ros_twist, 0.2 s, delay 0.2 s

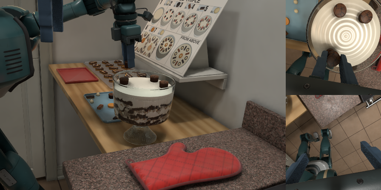R 280 -281 394, 0 1 -100, 0 -100 -1, 110. L 454 21 260, 12 5 -99, 34 -94 -1, 25. Camera 391 -877 487, 12 93 -35, 99 -10 7

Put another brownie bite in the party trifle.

right_twist: {linear: {x: 0.000, y: 0.000, z: 0.000}, angular: {x: 0.00, y: 0.00, z: 0.00}}
right_gripper: {position: 0.110}
left_twist: {linear: {x: 0.014, y: -0.080, z: -0.082}, angular: {x: 0.00, y: 0.00, z: 0.00}}
left_gripper: {position: 0.024}
